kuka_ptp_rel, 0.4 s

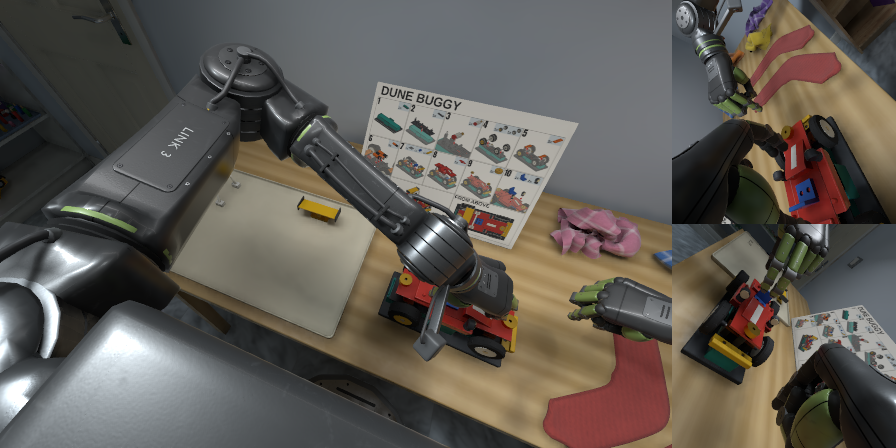R joints 17 76 -35 101 126 -49 -88, 405 -308 107, 23 21 -95, 19 95 26, 0, tips 21 44 80, 17 48 125, 6 43 75, -10 40 66, -22 39 60. L joints 91 11 -108 119 47 -51 37, 335 -107 148, 27 6 -96, -11 99 3, 80, tips 15 1 124, 23 -93 125, 6 -95 125, -10 -40 66, -21 -39 59. Torso joints 447. Base. Head 22 55. Camera 89 24 626, 53 22 -82, 38 -93 0

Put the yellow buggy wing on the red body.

R: PTP_REL {A1 0.01, A2 0.24, A3 0.14, A4 0.09, A5 0.25, A6 -0.12, A7 0.01}
L: PTP_REL {A1 1.04, A2 9.20, A3 -0.06, A4 2.80, A5 2.00, A6 -4.71, A7 7.19}
L: GRIP(56.6)
L: SET_thumb({thumb_x 0.0, thumb_y -5.0, thumb_z -0.2})
L: SET_index({index_x 0.9, index_y 4.5, index_z 0.5})
L: SET_middle({middle_x -0.1, middle_y 6.8, middle_z 0.0})
SET_torso({t1 -2.1})
